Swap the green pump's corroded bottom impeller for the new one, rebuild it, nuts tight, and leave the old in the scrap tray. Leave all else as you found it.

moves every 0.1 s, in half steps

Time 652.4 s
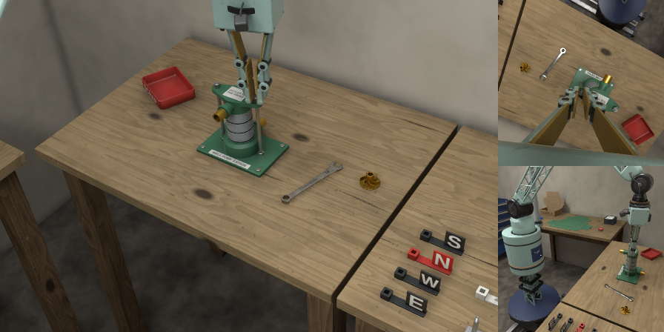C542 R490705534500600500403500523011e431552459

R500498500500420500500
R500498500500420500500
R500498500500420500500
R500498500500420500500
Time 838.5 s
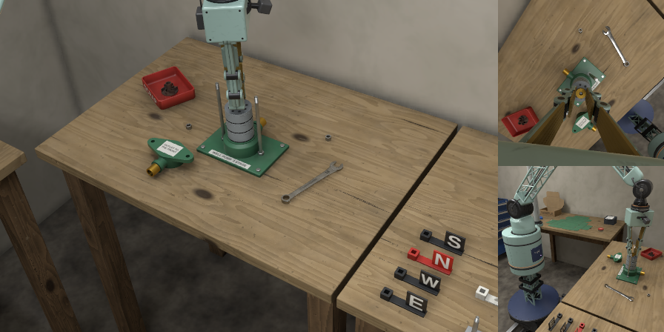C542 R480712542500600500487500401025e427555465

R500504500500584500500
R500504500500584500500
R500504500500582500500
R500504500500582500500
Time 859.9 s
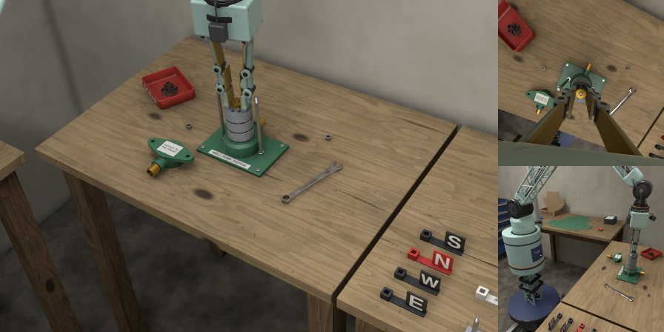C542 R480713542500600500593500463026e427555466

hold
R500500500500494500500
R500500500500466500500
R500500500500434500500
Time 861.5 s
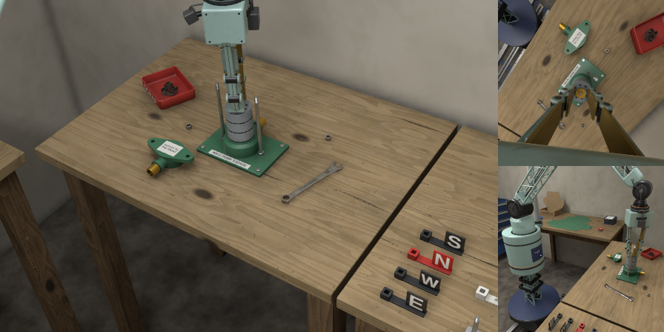C542 R480713542500600500509500600035e427555466

R500500500498418500500
R500500500500420500500
R500500498500420500500
R500500500500418500500
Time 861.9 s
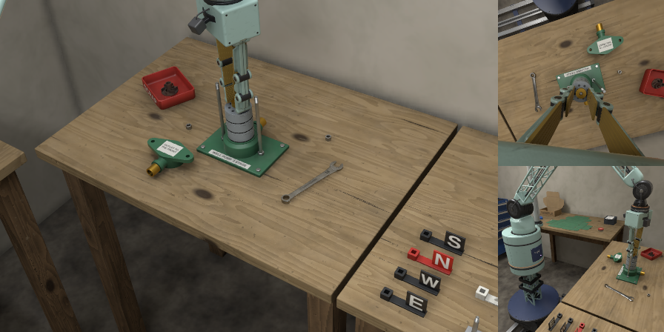C542 R480713542500600500450500587035e427555466

R500500502500418500500
R500498500500420500500
R500500500500420500500
R500502500500420500500
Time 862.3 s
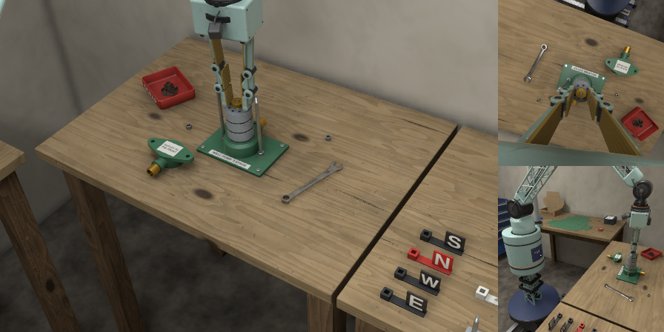C542 R480713542500600500406500535035e427555466

R500500500500420500500
R500498500500418500500
R500500500500418500500
R500500500500420500500
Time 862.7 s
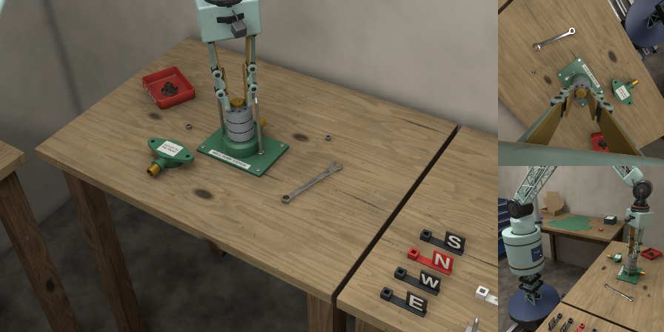C542 R480713542500600500403500474035e427555466

R500500500500420500500
R500500500500420500500
R500500500500418500500
R500500500500418500500
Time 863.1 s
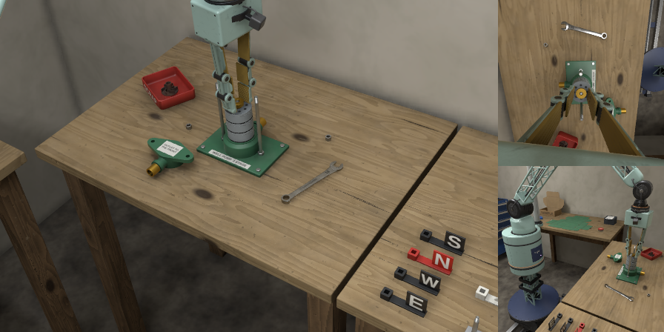C542 R480713542500600500436500423035e427555466

R500500500500420500500
R500500500500420500500
R500500500500420500500
R500500500500418500500
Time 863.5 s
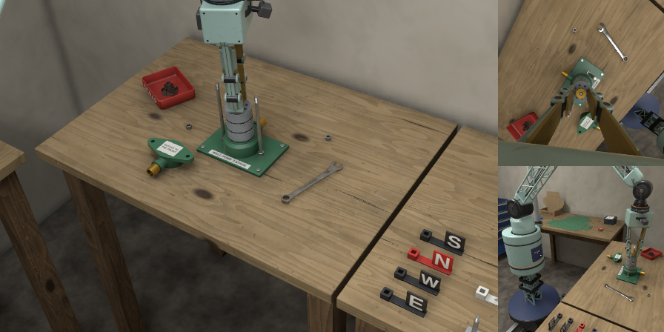C542 R480713542500600500492500400035e427555466

R500500500500418500500
R500500500500420500500
R500500500500420500500
R500500500500438500500
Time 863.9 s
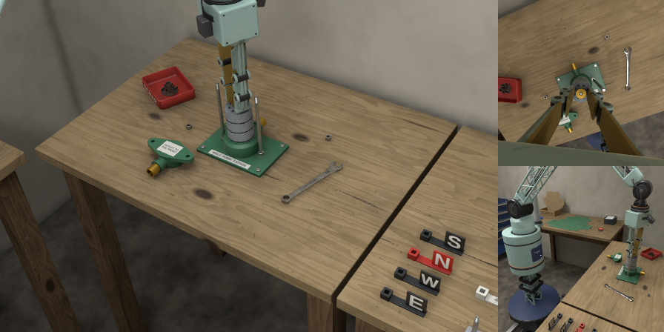C542 R480713542500600500551500414035e427555466

R500500500500470500500
hold
hold
hold
R500500500500500500479
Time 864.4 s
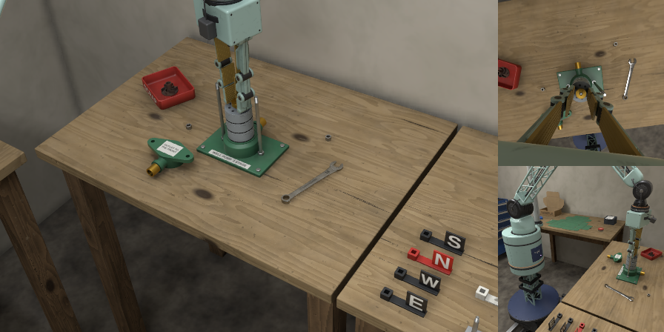C542 R480713542500600500562500421035e427555466

hold
hold
hold
hold
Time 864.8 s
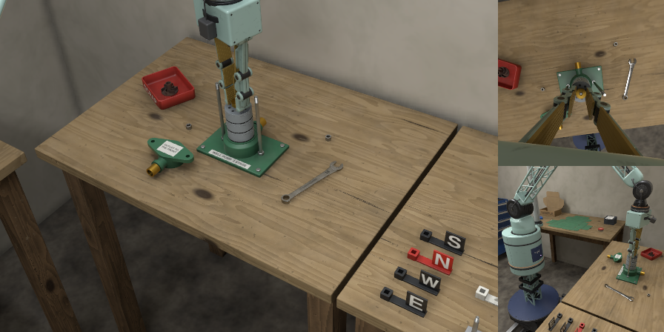C542 R480713542500600500562500421026e427555466

hold
R500500500500518500500
R500500500500552500500
R500500500500574500500
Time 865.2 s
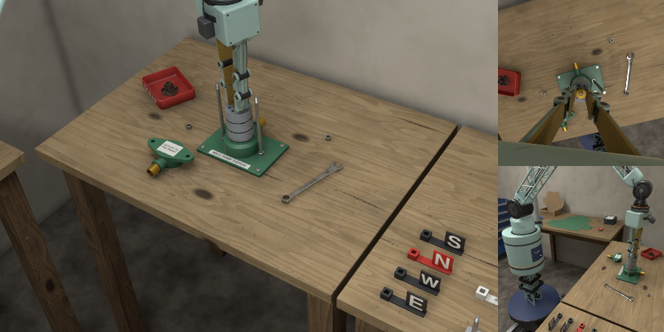C542 R480713542500600500547500412025e427555466

R500500500500580500500
R500500500500580500500
R500500500502582500500
R500500500502582500500
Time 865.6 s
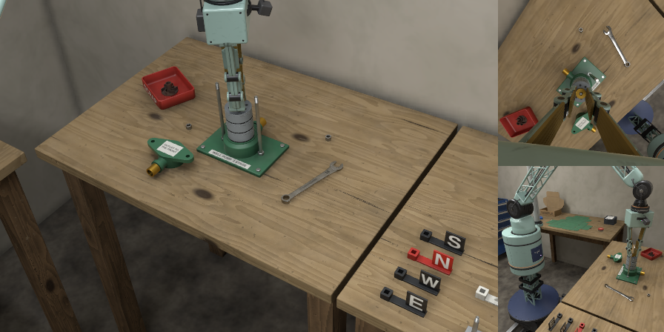C542 R480713542500600500488500401025e427555466

R500500500500582500500
R500500500500580500500
R500500500500580500500
R500500500500582500500
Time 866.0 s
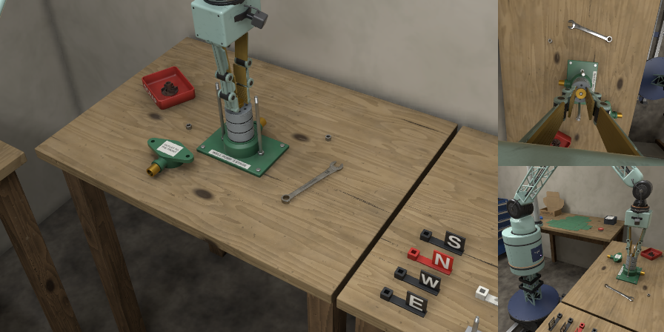C542 R480713542500600500433500426025e427555466

R500500500500582500500
R500500500500580500500
R500500500500580500500
R500500500500582500500
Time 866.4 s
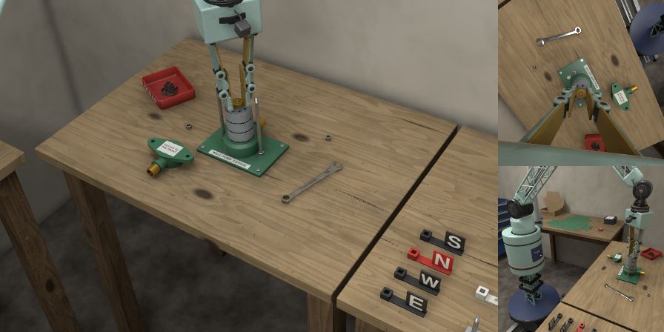C542 R480713542500600500402500478025e427555466

R500500500500582500500
R500500500500580500500
R500500500500580500500
R500500500500580500500
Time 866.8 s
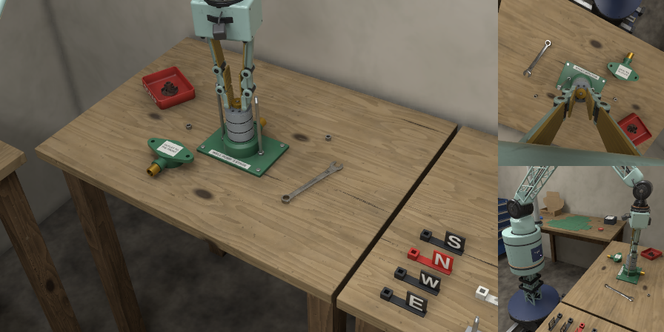C542 R480713542500600500408500539025e427555466

R500500500500582500500
R502500500500582500500
R502500500500580500500
R500500500500580500500
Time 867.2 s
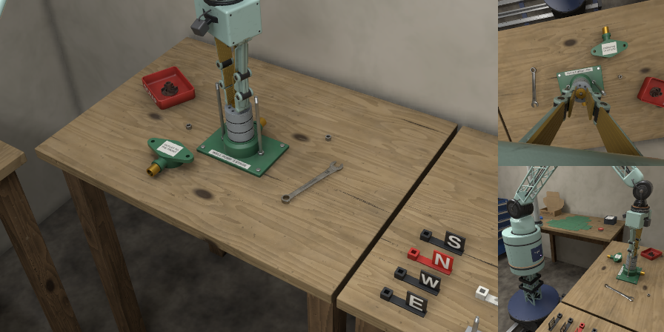C542 R480713542500600500447500585025e427555466

R500500500500582500500
R500500500500582500500
R502500500500580500500
R502500500500580500500
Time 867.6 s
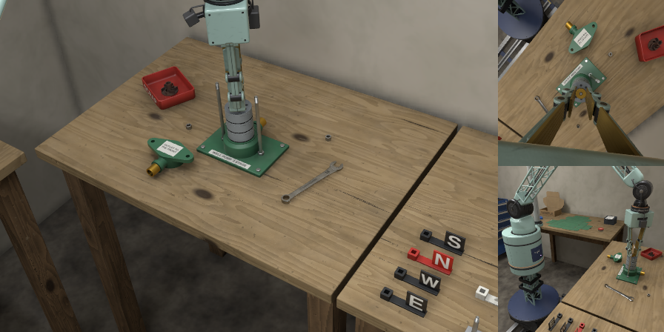C542 R480713542500600500498500600025e427555466

R502500500500582500500
R502500500500582500500
R502500500500580500500
R502500500500580500500
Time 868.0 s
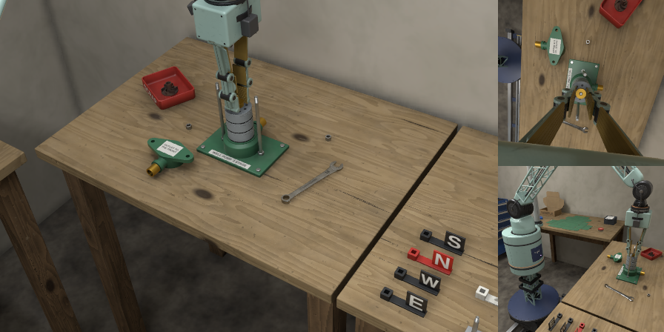C542 R480713542500600500562500579025e427555466

R502500500500582500500
R500500500500582500500
R500500500500580500500
R502500500500580500500
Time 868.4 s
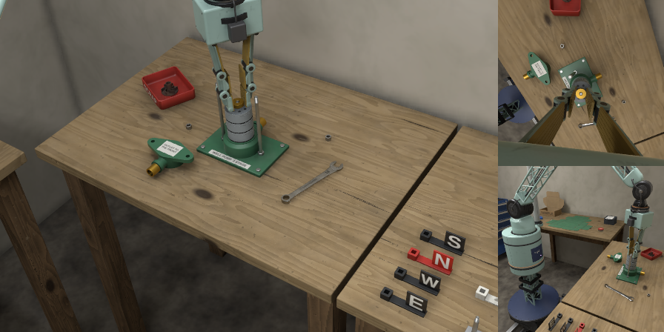C542 R480713542500600500596500528025e427555466

R502500500500582500500
R502500500500582500500
R500500500500576500510
R500500500500546500509
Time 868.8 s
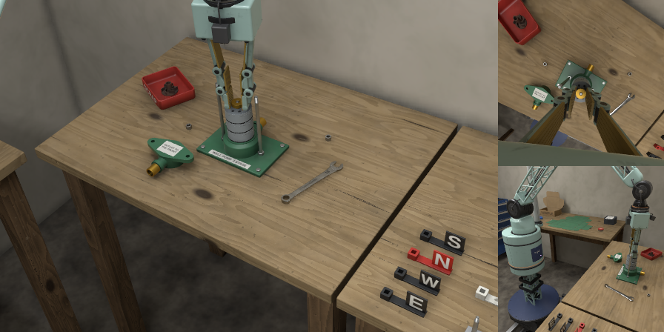C542 R480713542500600500595500469025e427555466

R500500500500516500500
hold
R500500500500494500500
R500500500500464500500
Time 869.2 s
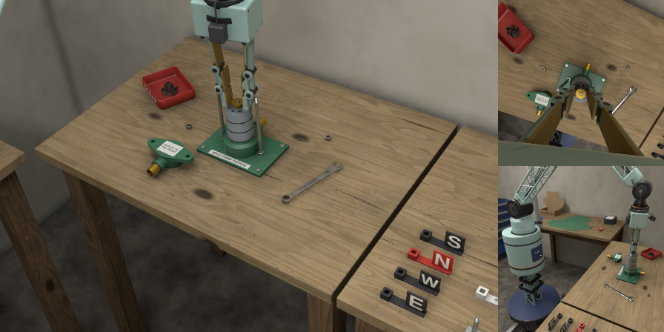C542 R480713542500600500593500463035e427555466

R500500500500434500500
R500500500500420500500
R500500500500418500500
R500500500500420500500
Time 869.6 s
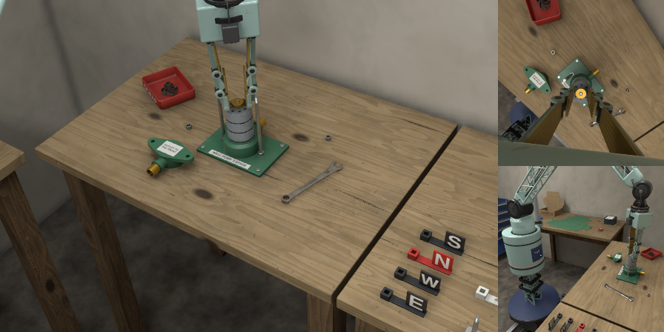C542 R480713542500600500598500518035e427555466

R500500500500420500500
R500500500500418500500
R500500500500418500500
R500500500500420500500
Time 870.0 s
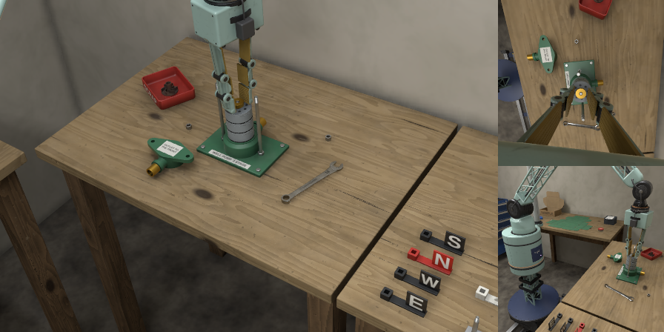C542 R480713542500600500570500571035e427555466

R500500500500420500500
R500500500500418500500
R500500500500418500500
R500500500500420500500
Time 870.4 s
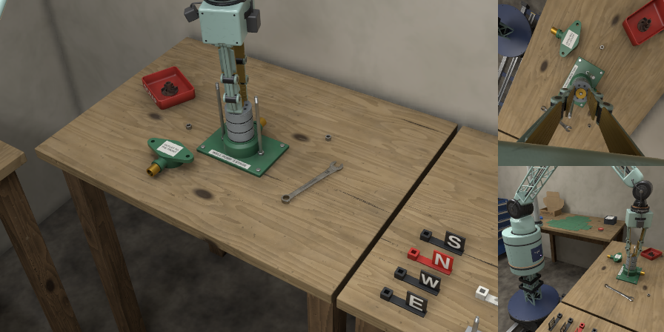C542 R480713542500600500524500597035e427555466

R500500500500420500500
R500500500500420498500
R500500500500420498500
R500500500500420500500
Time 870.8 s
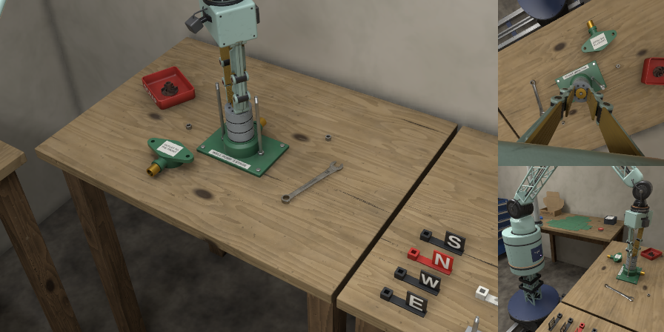C542 R480713542500600500457500590035e427555466

R502500500500418500500
R500500500500418500500
R500500500500420500500
R500500500500420500500
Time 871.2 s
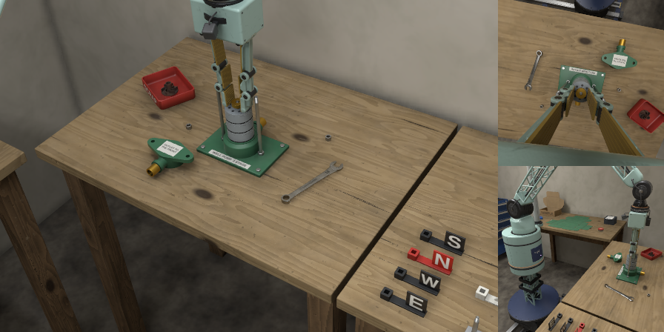C542 R480713542500600500413500549035e427555466

R500500500500420500500
R500500500500418500500
R500500500500418500500
R500500500500420500500
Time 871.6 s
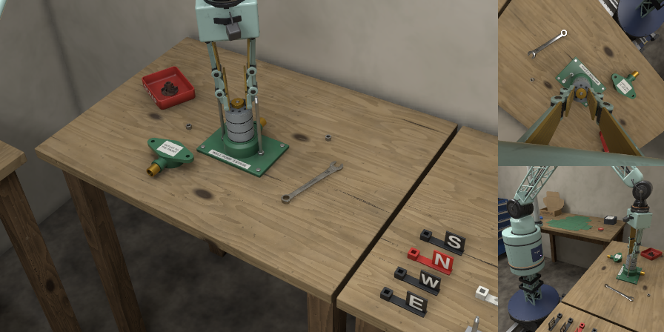C542 R480713542500600500401500489035e427555466

R500500500500420500500
R500500500500420500500
R500500500500418500500
R500500500500418500500
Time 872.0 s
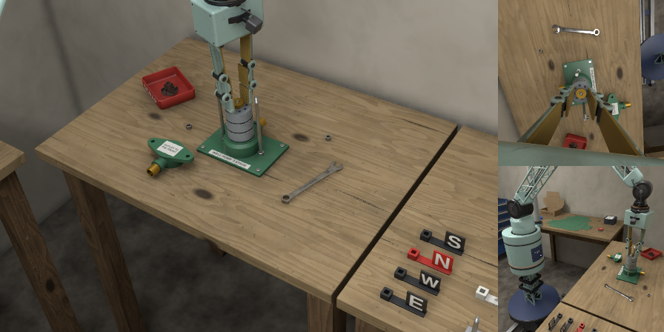C542 R480713542500600500425500434035e427555466

R500500500500420500500
R500500500500420500500
R500500500500420500500
R500500500500418500500
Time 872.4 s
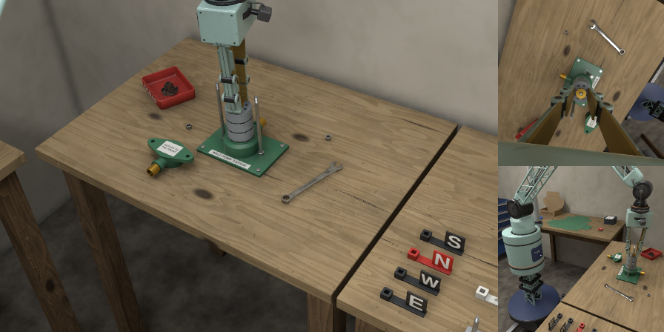C542 R480713542500600500476500403035e427555466

R500500500500418500500
R500500500502420500500
R500500500502420500500
R500500500500420500500
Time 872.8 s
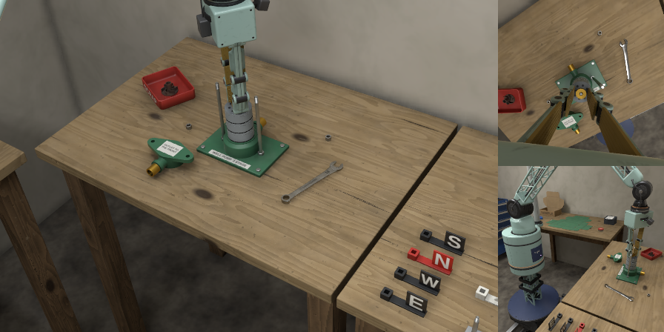C542 R480713542500600500537501407035e427555466

R500500500500438500500
R500502500500470500500
hold
R500498500500500500500
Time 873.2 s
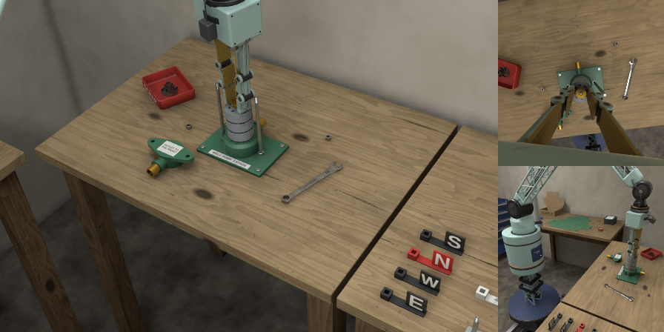C542 R480713542500600500562500421035e427555466

hold
hold
R500502500500500500479
hold
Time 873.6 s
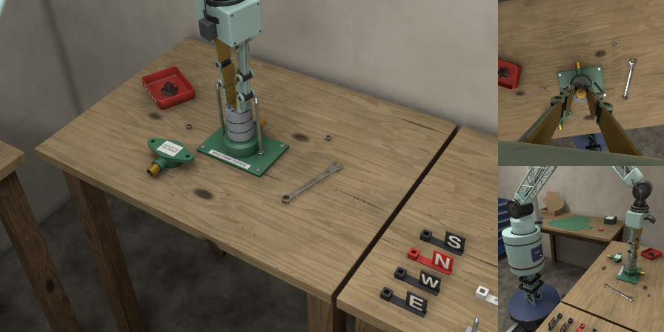C542 R480713542500600500562500421035e427555466

R500500500
hold
hold
hold
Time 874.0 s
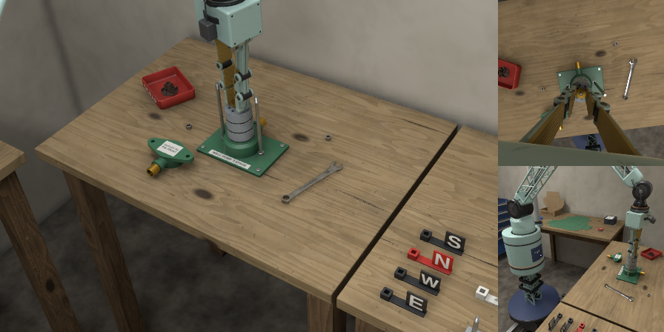C542 R480714542500600500562500422025e427555466

R500498500500520500500
R500498500500552500500
R500500500500574500500
R500500500500580500500
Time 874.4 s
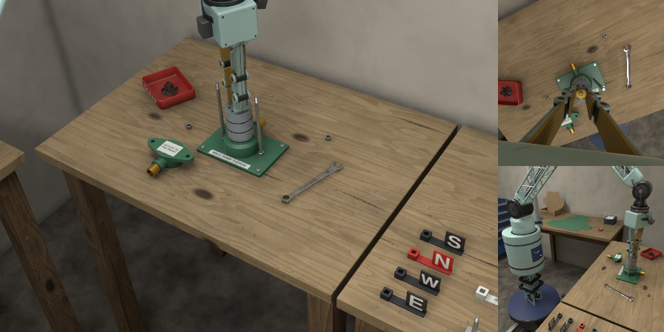C542 R480714542500600500540500408025e427555466

R500500500500578500500
R500500500500560500500
R500500500500540500500
R500500500500530500500
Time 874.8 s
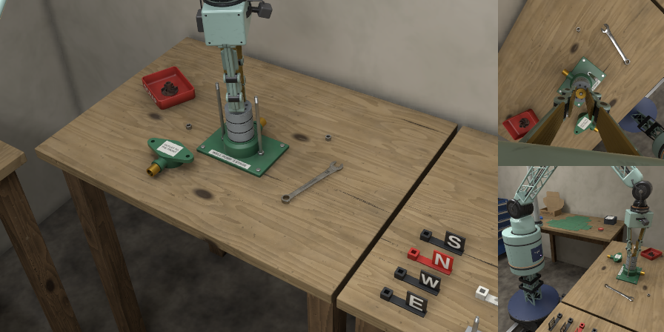C542 R480714542500600500491500400025e427555466

R502500500500526500500
R502500500500526500500
R500500500500528500500
R500500500500528500500
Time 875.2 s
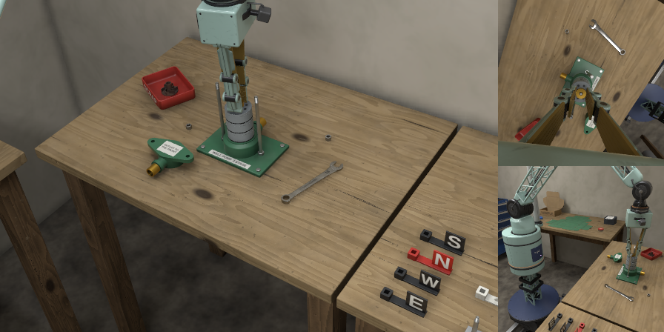C542 R480714542500600500467500405025e427555466

R500500500500532500500
R502498500500538500500
R502498500500540500500
R500498500500540500500
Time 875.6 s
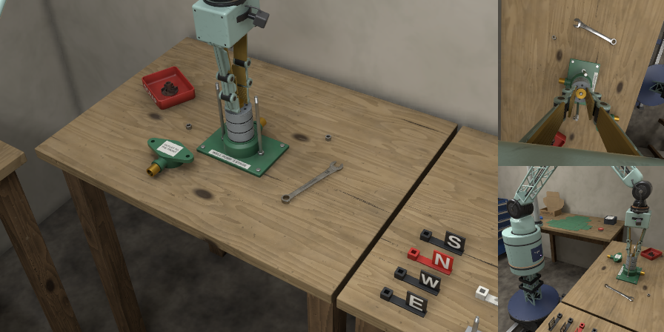C542 R480714542500600500443500418025e427555466

R500498500500540500500
R500498500500538500500
R502498500500530500500
R502498500500520500500
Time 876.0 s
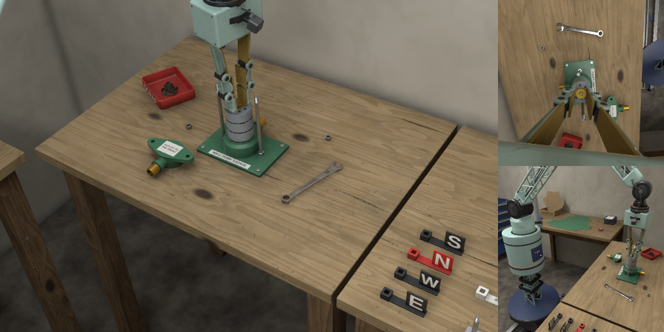C542 R480714542500600500423500436025e427555466

R502498500500514500500
R500498500500512500500
R500498500500512500500
R500498500500516500500
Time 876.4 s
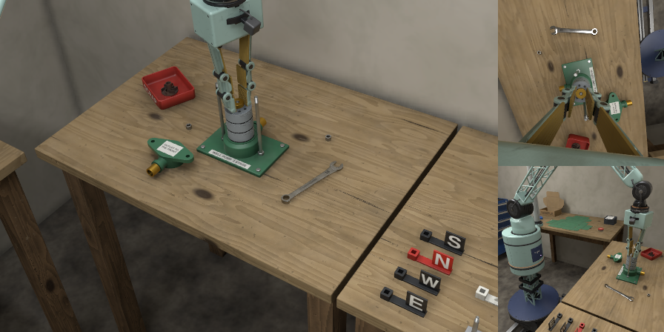C542 R480714542500600500417500444025e427555466

R502498500500526500500
R502498500500534500500
R502498500500540500500
R500498500500542500500
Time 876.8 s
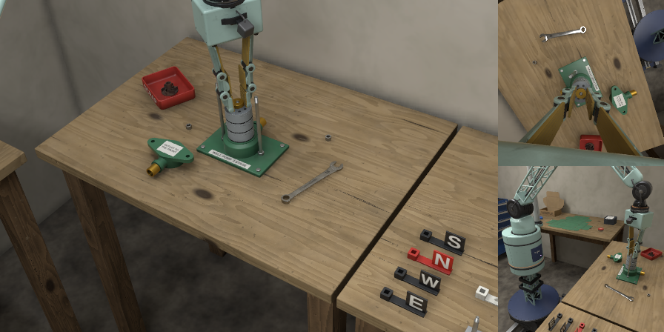C542 R480714542500600500406500466025e427555466

R500498500500540500500
R500498500500538500500
R502498500500530500500
R502498500500520500500
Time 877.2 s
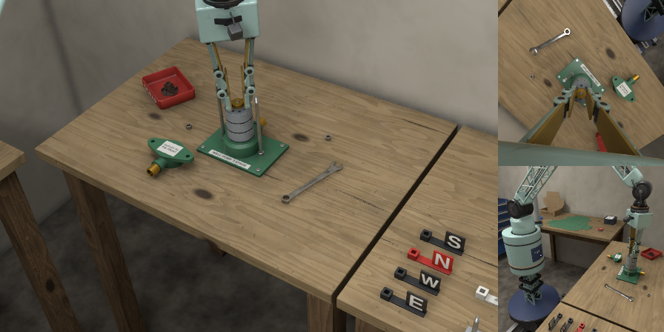C542 R480714542500600500400500492025e427555466

R502498500500514500500
R500498500500514500500
R500498500500514500500
R500500500500498500500
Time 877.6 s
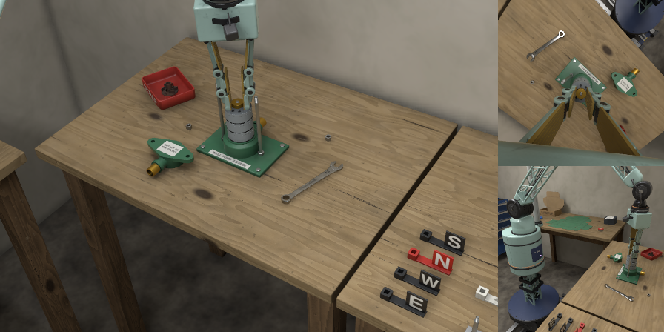C542 R480714542500600500400500501025e427555466

R500500500500492500500
hold
hold
hold
R500500500500520500500
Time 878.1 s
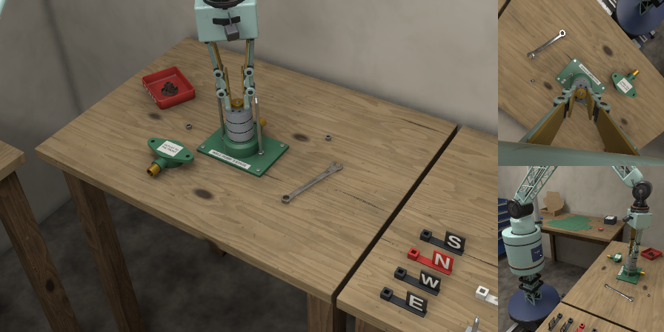C542 R480714542500600500400500499025e427555466

R500500500500542500500
R500500500500552500500
R500500500500552500500
R500500500500554500500
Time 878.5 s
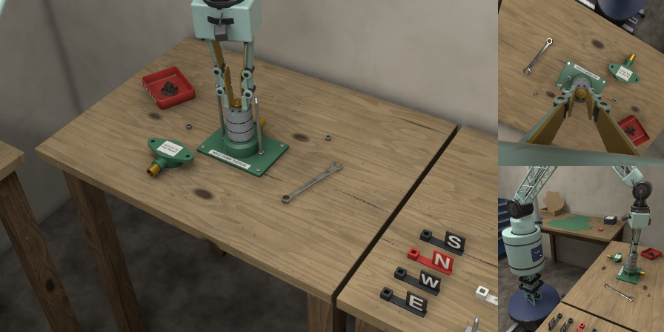C542 R480714542500600500405500532026e427555466

R500498500500550500500
R500498500500532500500
hold
hold
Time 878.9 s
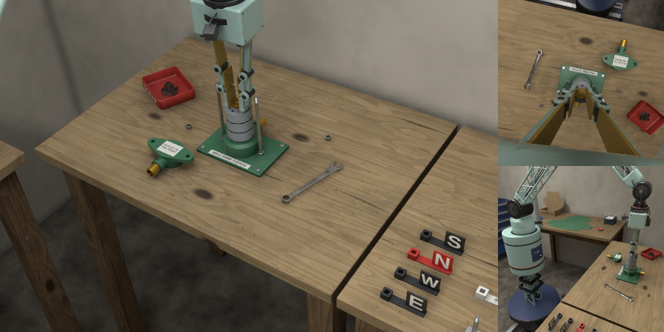C542 R480714542500600500415500553025e427555466

hold
hold
R500496500
hold
R500494500
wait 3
R500494500500500500510
R500494500500500500509
hold
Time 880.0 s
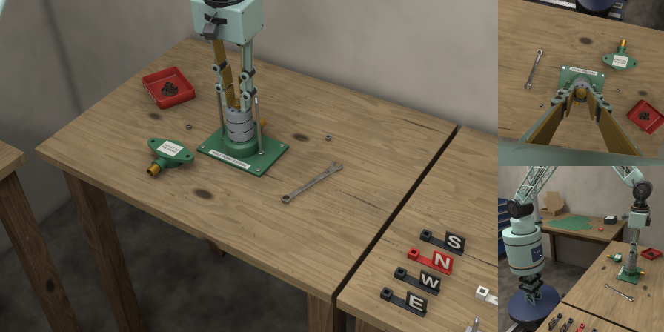C542 R480714542500600500416500554033e427555466

hold
R500498500
R500486500
R500468498
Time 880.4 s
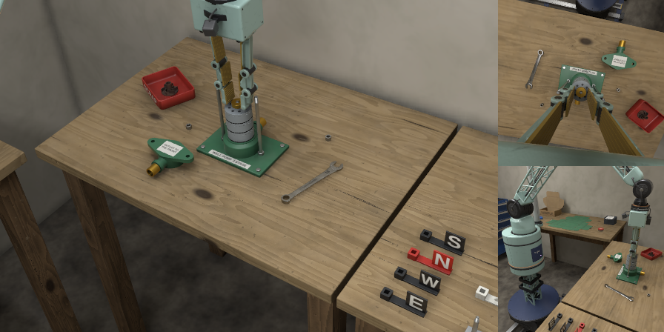C542 R480711542500600500416500553034e426554465

R500454498
R500446500
R498446500
R488458498500500500505
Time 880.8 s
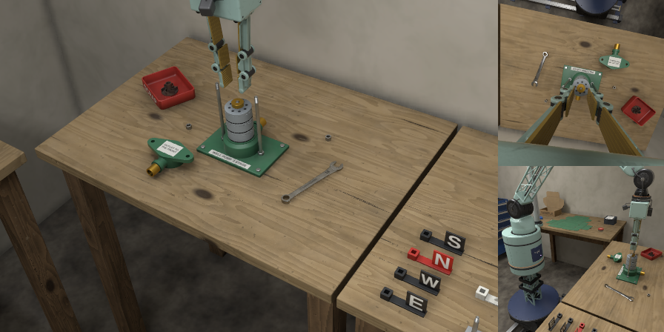C542 R479700542500600500416500554034e424550461

R471476496
R453496494498502500526
R438514490
R432526491498502500530
